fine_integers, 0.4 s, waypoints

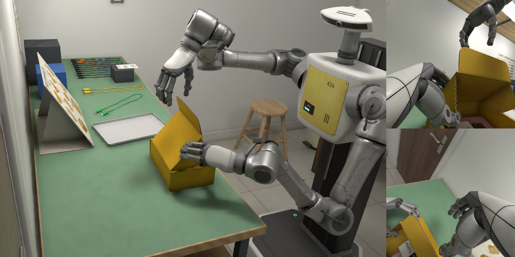R 715 11 1090, -5 -8 -100, 91 42 -7, 69, tips 12 9 134, 25 93 136, 7 94 135, -11 94 131. L 674 84 922, 29 -84 -46, -87 -3 -50, 57, tips 13 -16 134, 26 -87 135, 7 -91 135, -11 -94 131. Base. Camera 1099 1002 1510, -37 -82 -44, -92 38 7
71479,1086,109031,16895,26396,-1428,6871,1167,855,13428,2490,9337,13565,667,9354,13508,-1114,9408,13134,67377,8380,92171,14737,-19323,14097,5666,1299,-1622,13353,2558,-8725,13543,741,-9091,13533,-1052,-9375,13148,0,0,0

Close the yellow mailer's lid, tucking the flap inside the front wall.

74477,2861,103872,20040,24663,-963,6881,1130,854,13424,2488,9354,13565,665,9370,13511,-1111,9424,13135,67358,8442,91851,14715,-19330,13910,4166,799,-3024,13150,2452,-7720,13443,663,-8009,13371,-1022,-8828,13142,1,3,-1
